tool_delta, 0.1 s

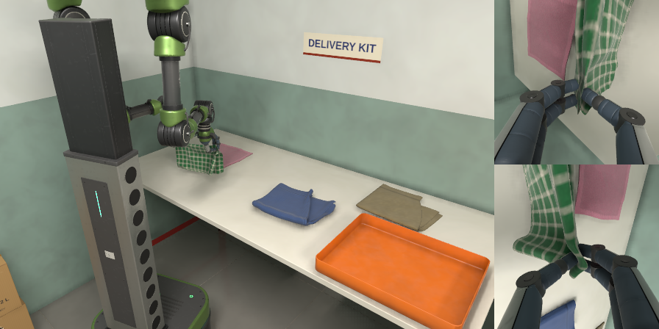R -174 725 1713, 27 81 52, 37 -58 72, 0, tips 0 -6 143, 12 8 145, -12 7 146. L -358 726 1807, 27 81 52, -37 58 -72, 1, tips 0 14 144, 12 -5 146, -12 -4 146. Base. Camera 1704, -1 43 90, 100 2 0

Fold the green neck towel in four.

R487508507500496505500t500522487i500483492m500480490 L513483513500504505499t500476487i500518490m500519490 B500500500
